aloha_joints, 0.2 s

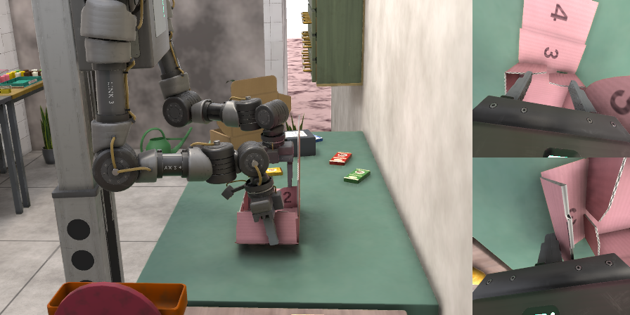R joints -9 5 -11 102 7 -81 13, 391 -243 53, 21 -3 -98, 14 99 0, 0. L joints 9 -3 -29 88 -12 -98 -57, 419 70 82, 3 5 -100, 99 -14 2, 73. Torso joints 924. Base. Camera 319 -1483 654, -1 95 -30, 100 -1 -4
[0.149, -0.056, -0.499, 1.543, -0.211, -1.705, -0.997, 0.66, -0.149, 0.090, -0.194, 1.783, 0.122, -1.422, 0.229, 0.00, 0.924, 0.000, 0.000, 0.000]

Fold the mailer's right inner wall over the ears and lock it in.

[0.151, -0.057, -0.493, 1.507, -0.212, -1.688, -1.002, 0.67, -0.124, 0.186, -0.405, 1.871, 0.221, -1.441, 0.356, 0.01, 0.923, 0.000, 0.000, 0.000]
